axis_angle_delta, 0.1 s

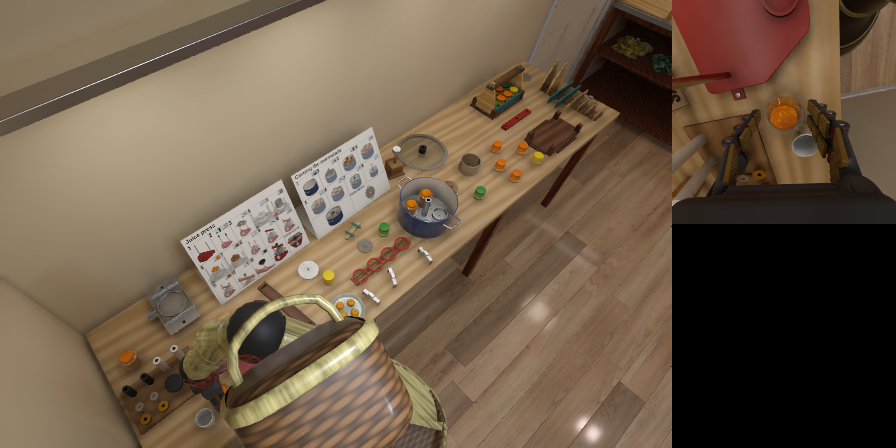R 411 293 68, 0 0 -100, -98 21 0, 76. Base. Camera -64 242 1435, 42 -39 -82, -68 -73 0

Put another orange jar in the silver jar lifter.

position: 0.0 0.0 -0.1; gripper: 3.6
